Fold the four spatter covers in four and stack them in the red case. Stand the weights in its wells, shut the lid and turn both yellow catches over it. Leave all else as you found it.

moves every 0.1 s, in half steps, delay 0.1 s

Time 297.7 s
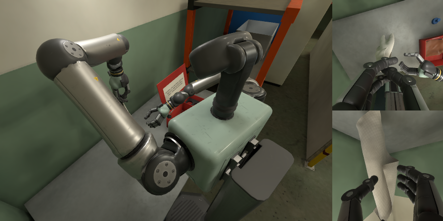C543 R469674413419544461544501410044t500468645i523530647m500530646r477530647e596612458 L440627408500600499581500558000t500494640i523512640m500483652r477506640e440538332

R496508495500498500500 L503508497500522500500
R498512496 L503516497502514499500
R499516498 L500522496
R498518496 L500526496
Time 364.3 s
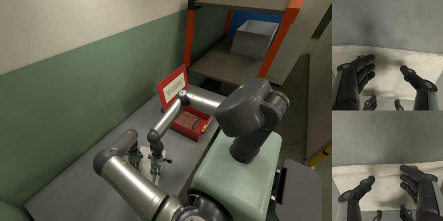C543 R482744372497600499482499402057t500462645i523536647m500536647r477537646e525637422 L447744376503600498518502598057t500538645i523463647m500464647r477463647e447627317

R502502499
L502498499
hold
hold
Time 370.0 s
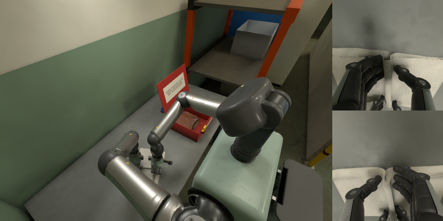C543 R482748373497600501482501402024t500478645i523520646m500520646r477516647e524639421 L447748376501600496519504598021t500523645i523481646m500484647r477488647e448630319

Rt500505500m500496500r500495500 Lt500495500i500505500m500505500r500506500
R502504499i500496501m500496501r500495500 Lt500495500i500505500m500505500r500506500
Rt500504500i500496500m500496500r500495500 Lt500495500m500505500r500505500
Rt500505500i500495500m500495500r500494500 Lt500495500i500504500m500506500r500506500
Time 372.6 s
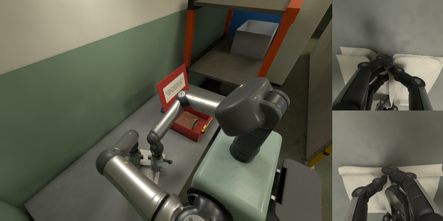C543 R481744373498600501482500402001t500492643i523496642m500510646r477500646e524637422 L447744375502600496519504598002t500512643i523502643m500492647r477504645e447627318

R504452498500496500500 L498450496502494499500t500488495
R501450497500496500500 L498448496502494499500
R502450499500496500500 L497448499503494501500i500501500m500511496
R502450499500496500500m500490497 L497448499
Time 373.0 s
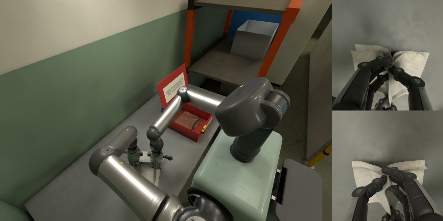C543 R481734373497600500485500401001t500492643i523496642m500510646r477499646e525631424 L447734375502600498515502599002t500511643i523502643m500492647r477504645e444620315

R502450499500496500500 L497448499500496500500
R504450498500496500500e500460504 L497448499500494500500t500488494
R504450498501496497500i500499501m500489496 L499448498502494499500
R504452498501496497500e495446498 L498448496502494499500
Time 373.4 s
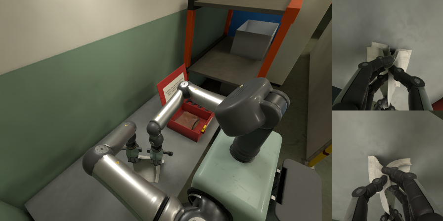C543 R482723373498600500488500401001t500492643i523496643m500510647r477499645e525623425 L447723376503600498512501599002t500511643i523502643m500492647r477503645e443614312

R502450499500496500500i500499500e499446498 L498448496
R503450501500494500500t500511495r500492497e506454504 L498446496502494499500
R502450504500492500500e504450498 L498448494500490500500
R502452506499486498500e506448498 L499450492500484500500
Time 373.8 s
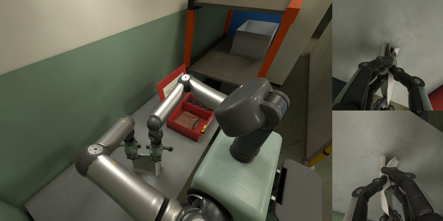C543 R481714373498600500492500400001t500492643i523495643m500510647r477499646e526614425 L447714375503600500508500600002t500511643i523502643m500492647r477503645e442609309

R501452508500482500500t500512494e512454502 L500448489500480500500
R502452510500478500500 L501450487500478500500
R501452513500478500500 L501448487500476500500
R502452514500478500500e517464504 L503448486500476500500
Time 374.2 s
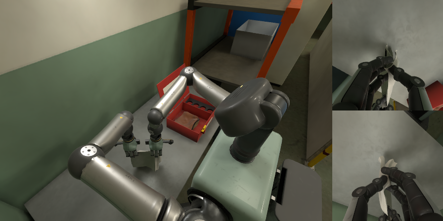C543 R481702376498600499509500400001t500492643i523495643m500510647r477498646e529602426 L447702373503600500491500600002t500511643i523502643m500492647r477503645e440602304

R501452513500478500500e516450497 L502450484500476500500
R501454513500478500500e517448495 L502450484500476500500e499472483
R499454513500478500500e519458498 L501452482500476500500e505462485
R498458512500478500500 L503456486500476500500e505462487
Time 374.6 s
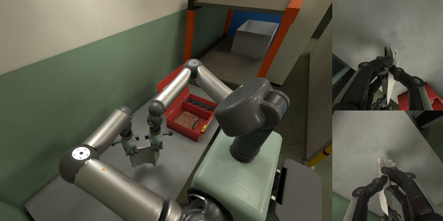C543 R481692379497600499526499403001t500492643i523495643m500510647r477497646e533591425 L448692370503600501474500597002t500511643i523502643m500492647r477503645e439596300

R498464512500478500500 L505462485500476500500e503472488
R497470512500476500500 L505468487500476500500e506472489
R494476511500476500500 L505474487499476498500e507474491
R494480511500478500500 L505478487499476498500
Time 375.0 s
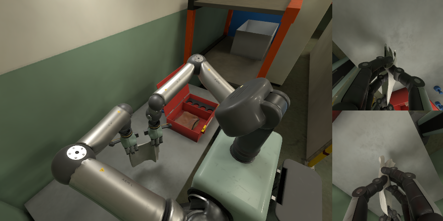C543 R479685382498600498543499410001t500492643i523495643m500510647r477497645e536587425 L449685368504600502458500591002t500511643i523502643m500492647r477503645e440589296

R493482509500478500500 L507480486500476500500
R493484509500478500500 L509482485500476500500
R491482510500478500500 L508482488500476500500
R492482512500478500500 L508482488498476501500e507480495
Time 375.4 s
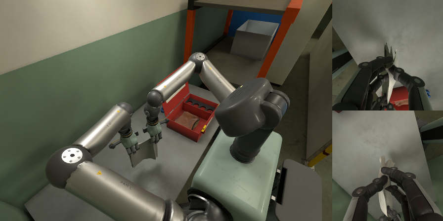C543 R477682384498600497557499418001t500492643i523495643m500511647r477496645e537585425 L450681365503600502442500582002t500511643i523502643m500492647r477503645e440588293

R494482511500476500500 L510482487498476501500e511470495
R496484510500476500500 L510480487500478500500
R493482509500478500500 L510480487500478500500
R491482508500478500500 L508482488500478500500
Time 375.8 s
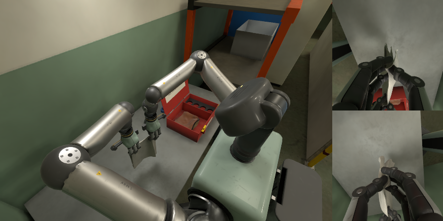C543 R476678387498600497571499429001t500492643i523495643m500511647r477496645e538582424 L452678363503600502429500570002t500511643i523502643m500492647r477503645e441583291

R493484509500478500500 L508484488500478500500
R495486509501482502500 L506486489500482500500
R498488505500488500500 L505488491500486500500e503490497
R500492504502492499500 L504492494500490500500e506488499
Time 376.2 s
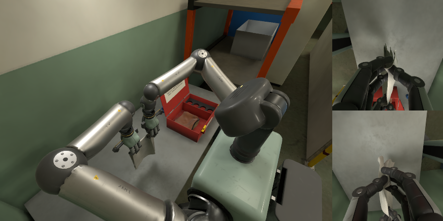C543 R474675389499600496580499440001t500492643i523495643m500511647r477496645e539580424 L453675361502600503420500560002t500511643i523502643m500492647r477503645e441582289

hold
hold
hold
hold
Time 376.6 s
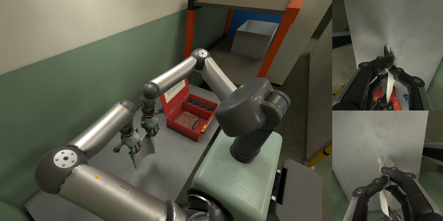C543 R474675389499600497581499442001t500492643i523495643m500511647r477496645e538580423 L453674361502600503419500558002t500511643i523502643m500492647r477503645e441581289

hold
hold
hold
hold
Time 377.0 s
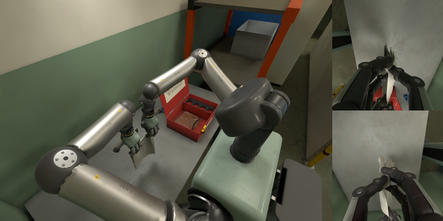C543 R473675389499600497581499442001t500492643i523495643m500511647r477496645e538580423 L453674361502600503419500558002t500511643i523502643m500492647r477503645e441581289

hold
hold
hold
hold
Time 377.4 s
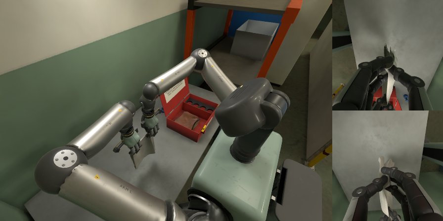C543 R473675389499600497581499442001t500492643i523495643m500511647r477496645e538580423 L453674361502600503419500558002t500511643i523502643m500492647r477503645e441581289

hold
hold
hold
B500497500
